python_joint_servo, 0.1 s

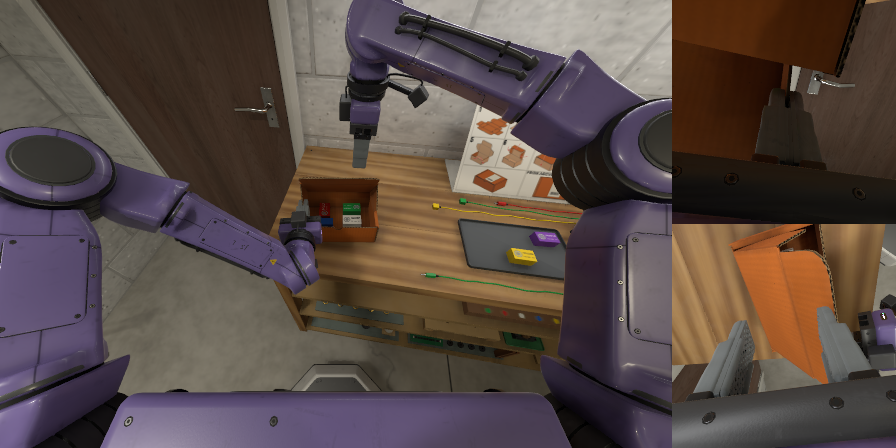R joints 124 15 75 69 -21 -117 6, 549 -53 269, 6 0 -100, -99 11 -6, 55. L joints 120 19 44 129 -128 -108 172, 531 86 115, 98 5 -18, -5 100 -4, 2. Torso joints 710. Base. Head 0 52. Camera 125 0 559, 61 0 -79, 0 -100 0
right.servo_j([2.166, 0.269, 1.307, 1.208, -0.366, -2.039, 0.111])
right.gripper.move(0.055)
left.servo_j([2.089, 0.326, 0.766, 2.243, -2.229, -1.890, 3.001])
left.gripper.move(0.002)
torso.move(0.710)
base.move(0.000, 0.000, 0.000)
head.move(-0.001, 0.909)

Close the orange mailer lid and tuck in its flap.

right.servo_j([2.084, 0.156, 1.321, 1.085, -0.357, -2.055, 0.017])
left.servo_j([2.087, 0.323, 0.768, 2.241, -2.225, -1.901, 3.006])
left.gripper.move(0.000)
torso.move(0.709)
head.move(0.001, 0.907)
